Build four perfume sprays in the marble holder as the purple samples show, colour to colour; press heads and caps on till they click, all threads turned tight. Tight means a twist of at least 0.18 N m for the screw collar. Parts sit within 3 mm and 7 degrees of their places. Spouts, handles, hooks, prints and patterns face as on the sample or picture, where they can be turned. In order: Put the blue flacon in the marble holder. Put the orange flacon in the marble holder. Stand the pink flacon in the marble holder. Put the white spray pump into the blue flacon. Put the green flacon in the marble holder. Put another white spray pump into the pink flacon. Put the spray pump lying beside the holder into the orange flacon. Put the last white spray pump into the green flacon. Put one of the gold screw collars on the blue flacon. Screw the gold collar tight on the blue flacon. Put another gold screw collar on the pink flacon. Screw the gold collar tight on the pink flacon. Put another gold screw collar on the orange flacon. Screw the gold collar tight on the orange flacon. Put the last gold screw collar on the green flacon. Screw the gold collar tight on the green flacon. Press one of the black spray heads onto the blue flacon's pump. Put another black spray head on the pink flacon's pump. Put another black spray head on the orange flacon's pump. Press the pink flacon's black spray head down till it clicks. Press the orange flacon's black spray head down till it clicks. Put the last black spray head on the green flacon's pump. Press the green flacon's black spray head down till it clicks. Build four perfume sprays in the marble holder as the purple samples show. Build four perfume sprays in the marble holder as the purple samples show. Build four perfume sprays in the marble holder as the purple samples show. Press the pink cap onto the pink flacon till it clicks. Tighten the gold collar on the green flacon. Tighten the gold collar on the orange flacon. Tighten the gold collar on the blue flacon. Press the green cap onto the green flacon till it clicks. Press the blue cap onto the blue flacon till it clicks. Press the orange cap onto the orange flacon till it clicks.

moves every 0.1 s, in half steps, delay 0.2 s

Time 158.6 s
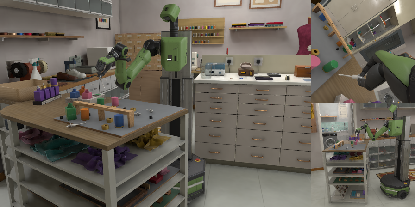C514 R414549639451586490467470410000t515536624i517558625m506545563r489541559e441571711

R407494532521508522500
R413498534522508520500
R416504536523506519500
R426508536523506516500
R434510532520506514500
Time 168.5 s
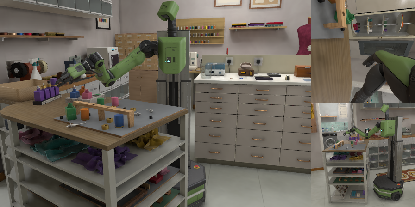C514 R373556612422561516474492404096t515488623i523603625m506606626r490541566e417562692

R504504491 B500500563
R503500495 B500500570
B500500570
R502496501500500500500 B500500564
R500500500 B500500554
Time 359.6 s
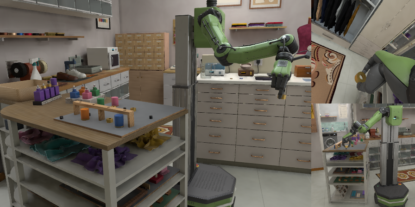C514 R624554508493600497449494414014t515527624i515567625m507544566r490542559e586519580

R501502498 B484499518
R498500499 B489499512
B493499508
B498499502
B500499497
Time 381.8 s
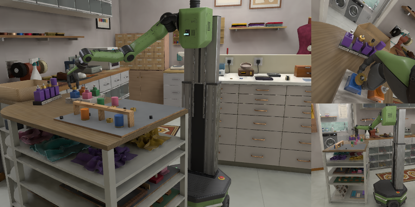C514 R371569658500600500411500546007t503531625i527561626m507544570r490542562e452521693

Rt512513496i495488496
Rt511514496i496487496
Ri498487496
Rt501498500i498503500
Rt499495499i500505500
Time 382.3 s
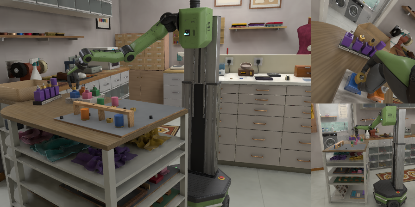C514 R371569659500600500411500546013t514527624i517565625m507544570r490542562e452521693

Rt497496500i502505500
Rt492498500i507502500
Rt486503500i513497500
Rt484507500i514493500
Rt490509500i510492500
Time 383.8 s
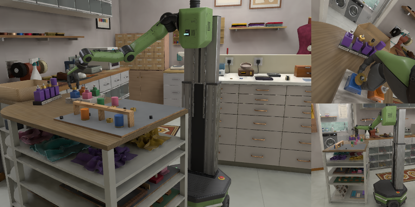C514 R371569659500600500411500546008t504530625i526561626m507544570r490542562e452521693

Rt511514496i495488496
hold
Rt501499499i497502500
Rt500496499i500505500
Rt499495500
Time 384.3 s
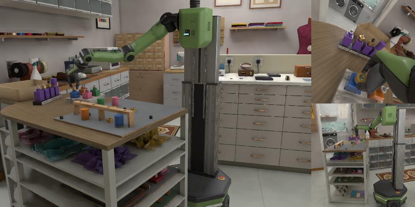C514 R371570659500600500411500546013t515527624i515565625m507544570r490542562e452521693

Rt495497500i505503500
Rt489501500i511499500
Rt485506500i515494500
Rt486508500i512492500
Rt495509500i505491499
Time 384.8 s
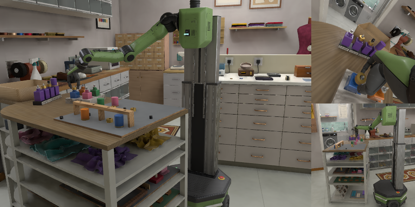C514 R371569659500600500411500546020t509522624i521570625m507544570r490542562e452521693

Rt504512499i496489498
Rt510514499i492487497
Rt512508500
Ri494490497
Rt512507499i494490496
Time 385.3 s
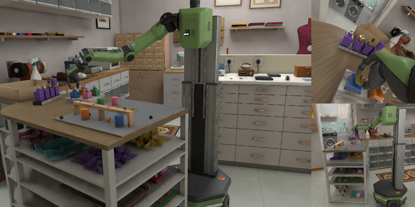C514 R371569659500600500411500546003t499534624i530559625m507544570r490542562e452521693

Rt511508498i493490495
R501502498t512509497i493489495
Rt512511496i493489495
Rt512512496i494489496
Rt512513496i495488496
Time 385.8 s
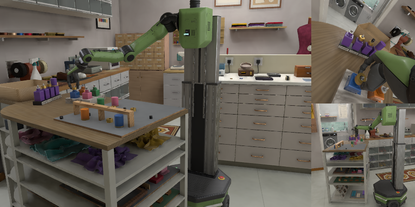C514 R371569659500600500411500546009t505529624i525562625m507544570r490542562e452521693

Rt510514496i496487496
Rt503499500i496501500
Rt501497500i499503500
Rt500495500i500505500
Rt497497500i503503500
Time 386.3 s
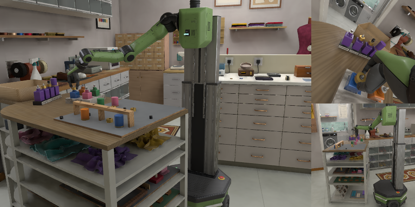C514 R371570659500600500411500546014t515526624i515565625m507544570r490542562e452521693

Rt491500500i508500500
Rt486504500i514496500
Rt485508500i514493500
Rt491509499i508492499
Rt501511499i500490498
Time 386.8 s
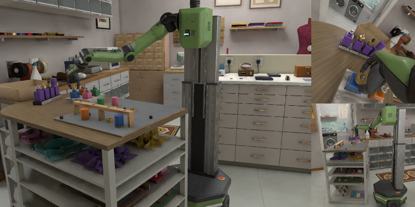C514 R371570658501600500411501546018t506524625i524568626m507544570r490542562e452521693

Rt509513499i494487497
Rt511512498i492487496
Rt511507500i493490497
Rt511506499
Rt512507499i493490496
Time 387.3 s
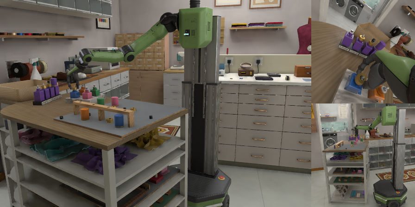C514 R371570658501600500411501546002t500535624i530559625m507544570r490542562e452521693

Rt513508498i493490496
Rt513510497i492490495
Rt513511496i493489495
Rt512513496i494488495
Rt511514496i496487496
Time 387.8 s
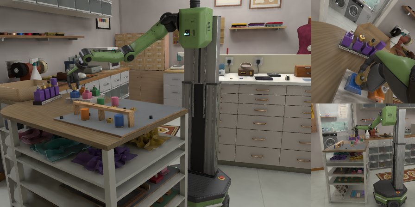C514 R371570658500600500411500546010t505529624i524563626m507544570r490542562e452521693

Ri498487496
Rt501498500i498502500
Rt499495500i500505500
R500500500t498495500i501505500
Rt493498500i506502500
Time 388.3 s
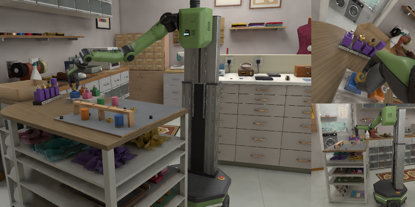C514 R371570659501600500411500546014t516526624i515566625m507544570r490542562e452521693

Rt487503500i512498500
Rt485507500i515493500
Rt489509500i511492500
Rt497509499i503491499
Rt506512499i495489498
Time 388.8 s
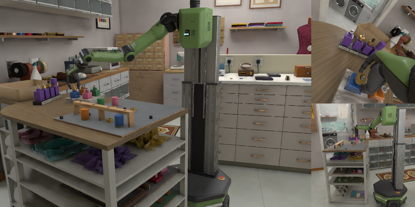C514 R371570658501600500411501546016t502525625i528567626m507544570r490542562e452521693

Rt511513498i492487496
Rt512507500
Rt511507499i494490496
Rt512507499i494490496
Rt512508498i493490496
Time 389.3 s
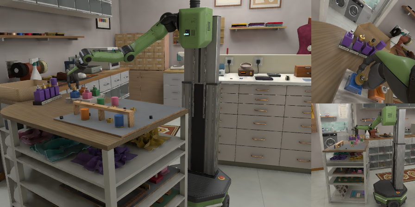C514 R371570658501600500411501546003t501534624i529560625m507544570r490542562e452521693

Rt513509497i493490495
Ri493489495
Rt512512496i494489495
Rt511514496i495488496
Rt510515496i497487496
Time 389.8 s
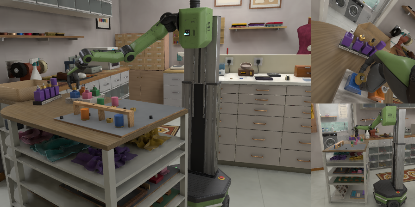C514 R371570659501600500411500546011t507528624i523563625m507544570r490542562e452521693

Rt503499499i497501500
Rt500496499i499504500
Rt499496500i500505500
Rt496497500i504503500
Rt490501500i510500500
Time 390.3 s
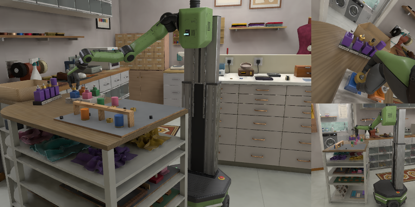C514 R371570659501600500411500546016t515525624i515567625m507544570r490542562e452521693

Rt485505500i514495500
Rt486508500i513492500
Rt493509500i506492500
Rt503511499i498490498
Rt510513499i493487497
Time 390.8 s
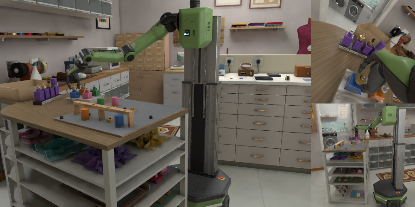C514 R371570659501600500411501546013t500526624i530565625m507544570r490542562e452521693

Rt510512499i492487496
Rt511507500i493490497
Rt512507499
Rt512507498i493490495
Rt512509497i493490495
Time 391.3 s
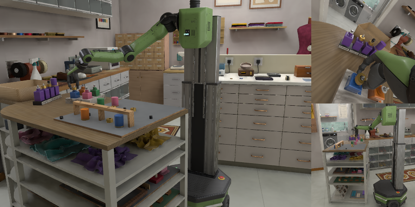C514 R371570658500600500411500546003t501534624i529560626m507544570r490542562e452521693

Rt513510497i493489495
Rt513512497i494489496
Rt512513496i495488496
Rt510514496i496487496
Rt508515496i498487496
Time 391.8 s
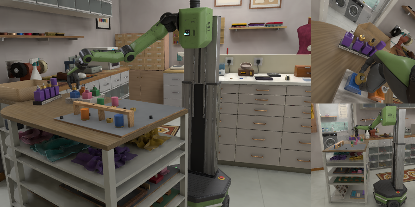C514 R371570659501600500411500546012t508527625i521564625m507544570r490542562e452521693

R501500498t501498500i498503500
Rt499495500i499506500
Rt497495500i502505500
Rt492498500i508501500
R500502500t486503500i513496500
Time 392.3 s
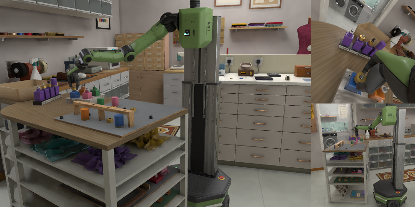C514 R371570658501600500411501546017t515525625i515568625m507544570r490542562e452521693

Rt484508500i514493500
Rt490509499i509492499
Rt500510499i502491499
Rt508512499i495488498
Rt511513498i492486496
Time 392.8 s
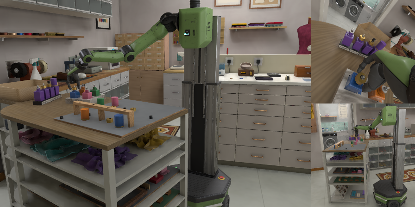C514 R371570658501600500411501546011t497528625i532563625m507544570r490542562e452521693

Rt511508500i493490497
Rt511507499i493490496
Rt512507499i493490496
Rt512508498i493490496
Rt513510497i493490495
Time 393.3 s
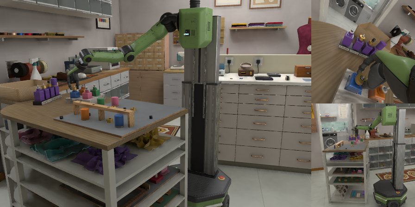C514 R371570658500600500411501546005t501533624i529560626m507544570r490542562e452521693

Rt513511496i493489495
Rt512512496i494488495
Rt511514496i496487496
Ri498487496
Rt502499500i498502500
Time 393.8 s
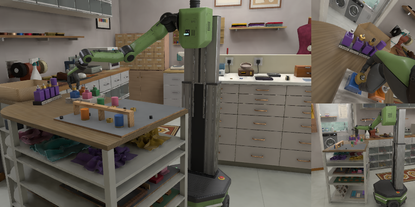C514 R371570659501600500411501546013t510527624i519564625m507544570r490542562e452522693

Rt500496500i499505500
Rt499495500i500505500
Rt495497500i505503500
Rt489501500i511498500
Rt484506500i514494500
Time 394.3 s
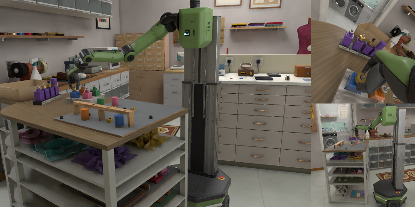C514 R371570658501600500411501546019t515523624i515569625m507544570r490542562e452522693

Rt486508499i512492499
Rt495509499i505492499
Rt505512499i497489498
Rt511514499i493487497
Rt512508500i493489497
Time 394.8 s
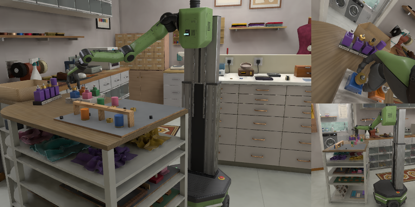C514 R371570658501600500411501546009t497530624i532562625m507544570r490542562e452521693

Ri493490497
Rt511507499i493490496
Rt511508498i493490496
Rt512509497i493489495
Rt512510496i493489495
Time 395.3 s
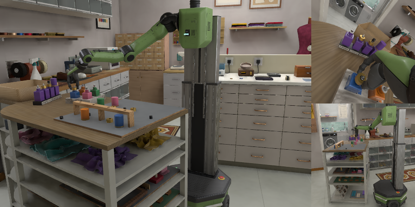C514 R371570658500600500411501546006t502532625i528561626m507544570r490542562e452521693

Rt513512496i494489495
Ri495488496
Rt510514496i497487496
Rt503500500i496501500
Rt500497500i498503500
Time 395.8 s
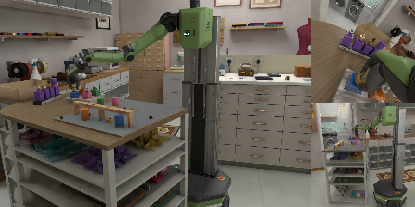C514 R371570659501600500411501546013t512527624i518565625m507544570r490542562e452522693

Rt500495500i500505500
R500500500t498497500i503503500
Rt491500500i508500500
Rt485504500i513496500
Rt485508500i514493500
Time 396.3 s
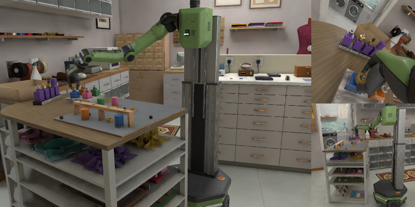C514 R371570659501600500411501546020t514522624i516570625m507544570r490542562e452522693

Rt492509499i509492499
Rt501511499i500490498
Rt509513499i494487497
Rt511512498i492487496
Rt511507500i493490497
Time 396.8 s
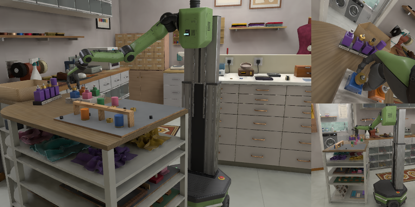C514 R371570659501600500411501546005t498532624i532560625m507544570r490542562e452521693

Rt512506499
Ri493490496
Rt512508498i493490496
Rt512510497i492489495
Rt512511496i493489495
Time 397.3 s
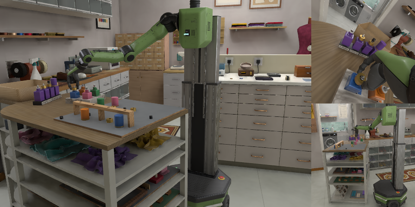C514 R371570659500600500411501546007t503531624i528561626m507544570r490542562e452521693

Rt512513496i494488495
Rt511514496i496487496
Ri498487496
Rt501498499i498502500
Rt499495499i500505500
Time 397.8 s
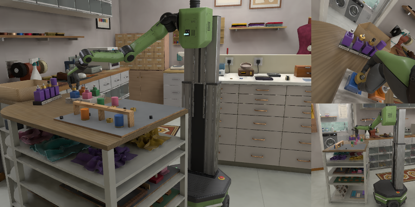C514 R371570659501600500411501546013t513527625i517565625m507544570r490542562e452522693

Rt498495500i501505500
Rt493498500i506502500
Rt487503500i512498500
Rt485507500i515493500
Rt489509500i511492500
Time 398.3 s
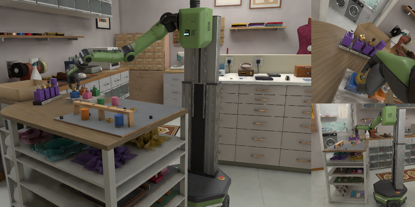C514 R371570659501600500411501546021t513522624i517570625m507544570r490542562e452522693

Rt497509500i503491499
Rt506512499i496489497
Rt510513499i492487496
Rt512508500i493490497
hold
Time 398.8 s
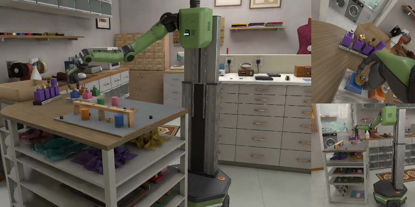C514 R371570659501600500411501546003t499533624i531559625m507544570r490542562e452521693

Rt512507499i494490497
Rt512508498i493490496
Rt512509497i492490495
Rt513510496i493489495
Rt513512496i494489495
